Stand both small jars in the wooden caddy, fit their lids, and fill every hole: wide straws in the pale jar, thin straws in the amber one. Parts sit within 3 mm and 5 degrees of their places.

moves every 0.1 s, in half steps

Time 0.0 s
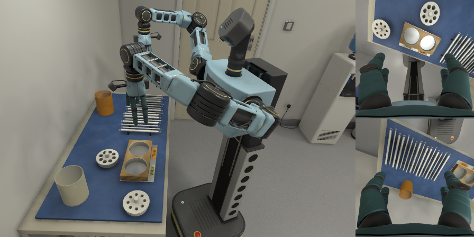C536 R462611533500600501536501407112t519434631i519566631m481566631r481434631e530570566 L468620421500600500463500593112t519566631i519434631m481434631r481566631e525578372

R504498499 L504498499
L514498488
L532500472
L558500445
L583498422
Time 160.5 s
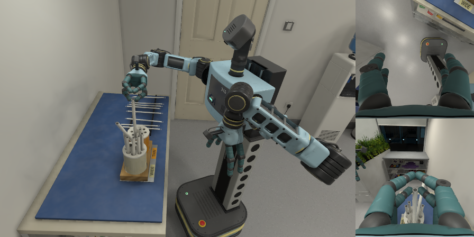C536 R465603424500516401400497499000t518495631i519508631m481514632r481488632e479616550 L545628375500600500461500592112t519566631i519434631m481434631r481566631e609608354

hold
hold
hold
hold
R500502503497502500500
R501506504
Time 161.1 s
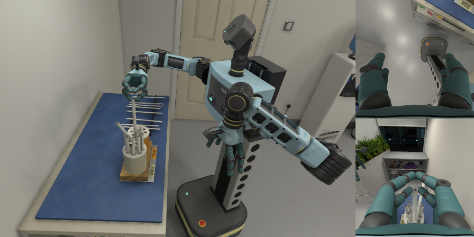C536 R465603424500515401400497500000t518495631i519508631m481514632r481488632e479616551 L545628375500600500461500592112t519566631i519434631m481434631r481566631e609608354

R501510504
R501514504
R503518503
R501524501
R501538501
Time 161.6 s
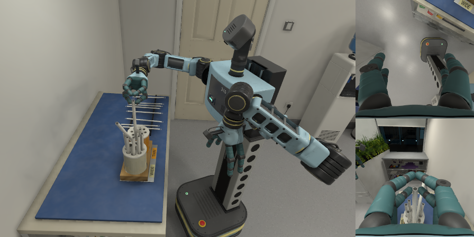C536 R465607424499514401400497500000t518495631i519508631m481514632r481488632e479617551 L545628375500600500461500592112t519566631i519434631m481434631r481566631e609608354

R501552501
R501570501
R501584501
R501588501i500496498
R503586500
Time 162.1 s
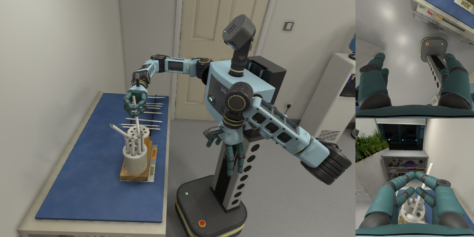C536 R465622425499514401400496501000t518495631i519508631m481509630r481493630e480624553 L545628376500600500461500592112t519566631i519434631m481434631r481566631e609608354

R504576499e504534499
R503564491i500496499e503530494
R501532496m500499500
hold
R503500506r500501500
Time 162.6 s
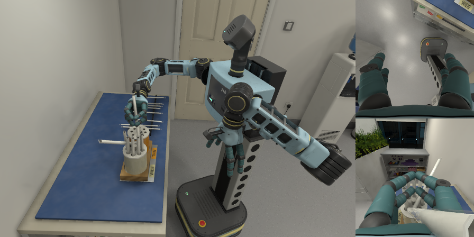C536 R465633423499515401400497500000t518495631i519508631m481509630r481493630e481629553 L545628375500600500461500592112t519566631i519434631m481434631r481566631e609608354

hold
hold
hold
L486500500503502503500t500494500i500506500m500506500r500494500
L470498502507504507500t500488500i500512500m500512500r500488500
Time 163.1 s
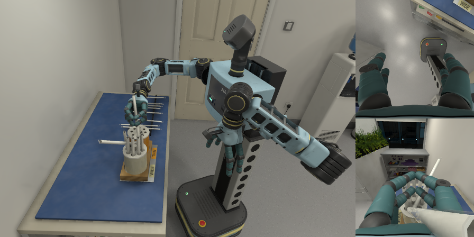C536 R465633424499515401400497500000t518495631i519508631m481509630r481493630e481629553 L544628375500600501462499592109t519562631i519437631m481437631r481563631e609608354

R503498503 L453496502513508510500t500488500i500512500m500512500r500488500
L442496503516510512500t500489500i500511500m500511500r500489500e477478498
L429496501519512515500t500489500i500511500m500511500r500489500e470478496
L418498502522514518500t500489500i500511500m500511500r500489500e463480495
L410498502523514519500t500489500i500511500m500511500r500489500e462476497
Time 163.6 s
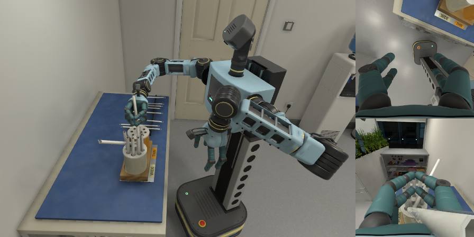C536 R465633424499515401400497500000t518495631i519508631m481509630r481493630e481629553 L529628376491598515470483594073t519544631i519454631m481454631r481546631e604603354

L404496502523514522500t500489500i500511500m500511500r500489500e458474498
L401496502525512524500t500489500i500511500m500511500r500489500e455470501
L398496502523510525500t500488500i500511500m500511500r500489500
L398496502523506525500t500488500i500512500m500512500r500488500
L398496502522504526500t500494500i500512500m500512500r500488500
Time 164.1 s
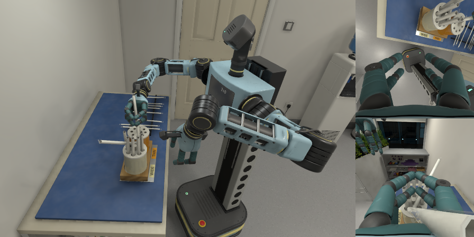C536 R465633424499515401400497500000t518495631i519508631m481509630r481493630e481629553 L507627376478592533482463591040t519526632i519470632m481470632r481530632e594597354

L398496502522504526500t500494500i500506500m500506500r500494500
L398496502523504528500i500506499m500506499r500494499
L400496503523502528500t500494498i500507498m500507498r500493498
L398496505523500531500t500499499i500502499m500502499r500498499e443500504
L400498503525498532500t500501500i500501500m500501500r500499500e446506504
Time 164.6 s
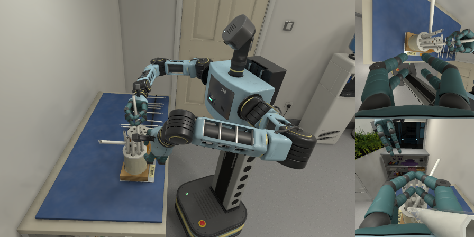C536 R465633424499515401400497500000t518495631i519508631m481509630r481493630e481629553 L485626377463579549493445583026t519521630i519479630m481479630r481521630e582595355

L398498502526494536500t500502501e451516502
L400498503526492536500e451524502
L401498502528490538500e451530502
L402498503526490536500
L405498503528490535500
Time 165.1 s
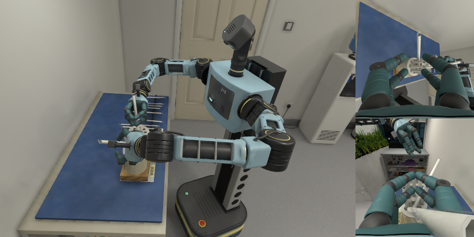C536 R465633424499515401400497500000t518495631i519508631m481509630r481493630e481629553 L462626378443556560505429571028t519522631i519478631m481478631r481522631e571600356

L414500506523492531500
L425502509519492526500
L441504512515494520500
L454506516509496514500
Ri500497499 L465508519506498508500
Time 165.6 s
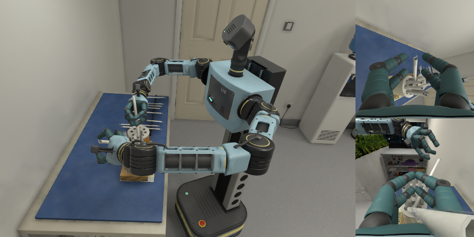C536 R465633424499515401400497500000t518495631i519508631m481509630r481493630e481629553 L447626380434540564513423562028t519522631i519478631m481478631r481522631e561606358

L474508522
L485506516
hold
hold
hold
L493502510t500499500
